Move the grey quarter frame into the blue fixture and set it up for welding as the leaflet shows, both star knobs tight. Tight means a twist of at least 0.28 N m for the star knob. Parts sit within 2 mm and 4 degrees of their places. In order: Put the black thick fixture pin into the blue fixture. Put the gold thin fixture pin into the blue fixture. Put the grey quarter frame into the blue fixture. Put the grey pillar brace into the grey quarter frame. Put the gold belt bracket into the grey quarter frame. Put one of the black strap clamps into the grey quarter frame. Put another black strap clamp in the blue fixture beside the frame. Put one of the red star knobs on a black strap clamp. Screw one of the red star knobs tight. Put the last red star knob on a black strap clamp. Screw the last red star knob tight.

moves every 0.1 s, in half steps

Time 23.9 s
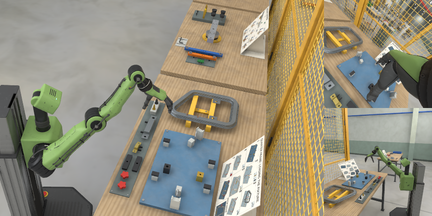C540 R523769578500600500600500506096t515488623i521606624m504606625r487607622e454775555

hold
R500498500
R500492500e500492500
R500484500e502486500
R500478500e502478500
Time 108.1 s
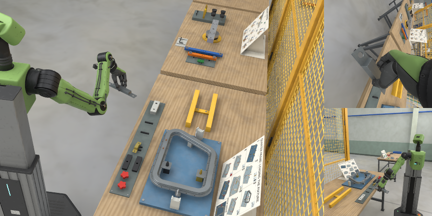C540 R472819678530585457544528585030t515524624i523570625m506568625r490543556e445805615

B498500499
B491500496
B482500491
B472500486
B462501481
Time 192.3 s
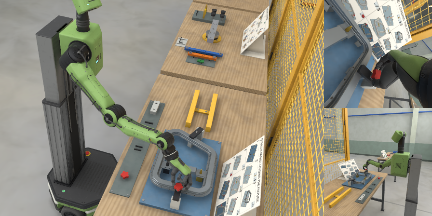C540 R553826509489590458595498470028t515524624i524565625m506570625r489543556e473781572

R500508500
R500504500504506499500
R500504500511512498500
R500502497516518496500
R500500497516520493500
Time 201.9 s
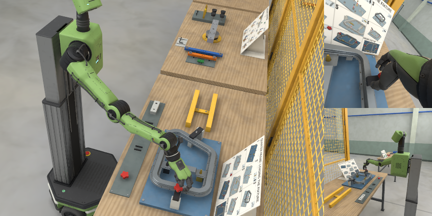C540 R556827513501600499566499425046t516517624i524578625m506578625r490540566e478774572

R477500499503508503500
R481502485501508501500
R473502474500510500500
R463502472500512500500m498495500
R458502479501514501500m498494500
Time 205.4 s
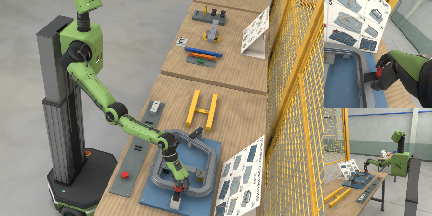C540 R553827512500600500561500421050t515515625i524579626m507582626r490540566e475778571

R460500475500514500500m499495499
R457502483500514500500
R462502500500512500500i498492499
R466502513501508501500i497489499m500501500
R482502501500506503500i498486499
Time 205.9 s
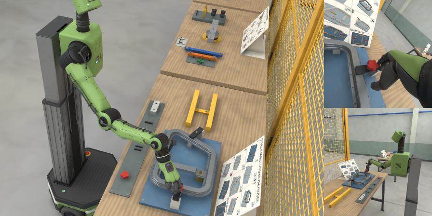C540 R543827509500600500553500415050t515515625i523584625m506578625r490540566e468784569

R501500472i499486499
R521500458499494499500i500490499
R535502467496488496500i500499500
R540502484495484494500i501505501
R538498494493484493500i501506501
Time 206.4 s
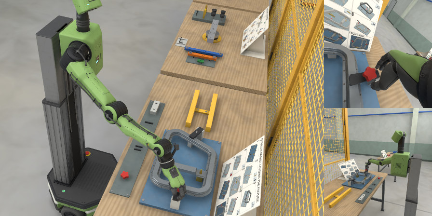C540 R549827502502600498558497419046t515515625i523574625m506578625r490540566e475772567

R531496507496486496500
R523498519499490499500
R525498523499492499500
R530498521495492494500t505502500
R534498512490492490500t506505499
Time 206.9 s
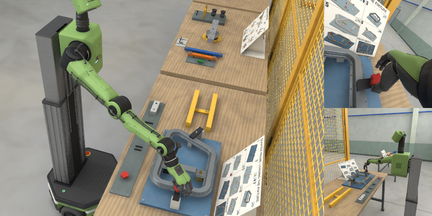C540 R557827506506600495567492426055t511508624i524578625m506578625r490540566e479765569

R531500501488494484500t507508499
R521502508495496494500t506511499
R506502530510496510500t503511500
R492500538515500519500t501508500
R482498528509506513500t498500500
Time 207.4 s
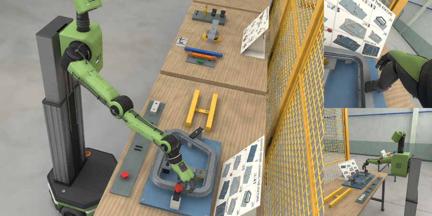C540 R559827512503600498569496427044t518520624i524578625m506578625r490540566e481766571

R473502517505510506500t497497500
R470500515504510504500t497496500
R473500506504510504500
R482500489501508501500
R478500477501508501500m499496500
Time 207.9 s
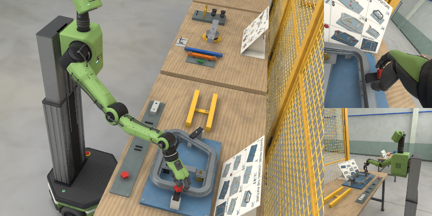C540 R554827513500600500563500422049t515516624i524578625m508582626r490540566e475778572

R468500472501512501500
R461502476500514500500m498494499
R458502484500514500500m498493499
R460502501501512501500i498493500
R467500514500508500500i499492500m500499500
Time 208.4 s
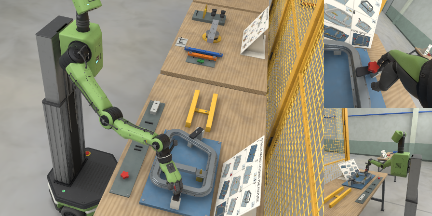C540 R545827509500600500554500416050t515515624i524584626m506576625r490540566e469782569

R483500499499504501500i499491499m501502500
R501500469i499489499
R520500457499496499500i500492499
R535502467496490496500i500500501m500501500
R540502484495484494500i501504500
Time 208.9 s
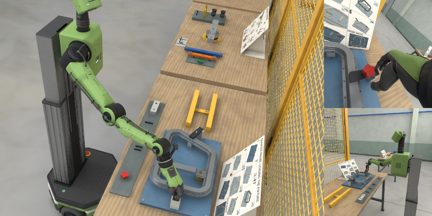C540 R548828502502600499557498418046t515515624i523575625m506578625r490540566e473775567

R540496496492482494500i500504500
R531496507496486496500
R522498518499490499500
R523498522499492499500
R530500521496492496500t505502501
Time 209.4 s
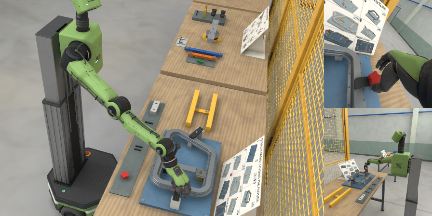C540 R554827505504600496565494424051t510512624i523578625m506578625r490540566e479766568

R534500512492494488500t506504501
R532500502486494483500t508508501
R521502508495496494500t506511500
R506502530511496512500t503512500
R493500537515500519500
